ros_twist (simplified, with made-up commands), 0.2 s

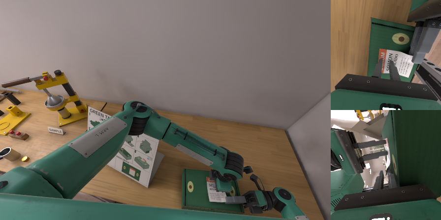R 256 -249 982, -6 99 -10, 1 -10 -100, 13. L 322 -208 975, 0 0 -100, -100 2 0, 20. Base. Camera 131 4 1657, 67 5 -74, 7 -100 0

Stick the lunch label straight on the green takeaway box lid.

right_twist: {linear: {x: -0.001, y: -0.004, z: 0.006}, angular: {x: 0.00, y: 0.00, z: 0.00}}
right_gripper: {position: 0.013}
left_twist: {linear: {x: 0.000, y: 0.000, z: 0.000}, angular: {x: 0.00, y: 0.00, z: 0.00}}
left_gripper: {position: 0.020}
cmd_vel: {linear: {x: 0.000, y: 0.000}, angular: {z: 0.00}}
